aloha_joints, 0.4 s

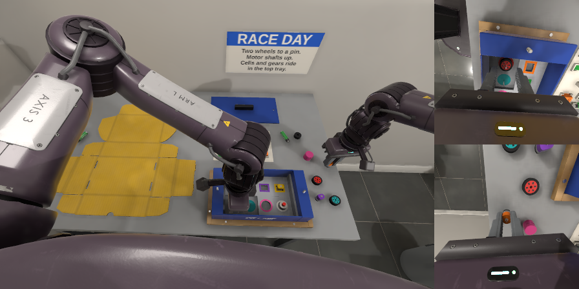R joints 93 55 -117 90 -65 1 113, 486 -336 40, 0 0 -100, -21 98 0, 14. L joints 94 5 -114 112 -66 -5 112, 312 -23 58, 0 0 -100, 99 12 0, 36. Torso joints 724. Base. Head 7 57. Camera 126 6 642, 54 7 -84, 12 -99 0
[1.648, 0.086, -1.995, 1.954, -1.151, -0.090, 1.955, 0.33, 1.620, 0.967, -2.042, 1.578, -1.140, 0.019, 1.972, 0.13, 0.724, 0.000, 0.000, 0.000, 0.121, 0.994]

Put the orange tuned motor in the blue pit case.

[1.788, 0.343, -1.942, 2.134, -1.211, 0.015, 2.025, 0.27, 1.741, 0.974, -2.056, 1.710, -1.217, 0.044, 1.893, 0.00, 0.723, 0.000, 0.000, 0.000, 0.120, 0.994]
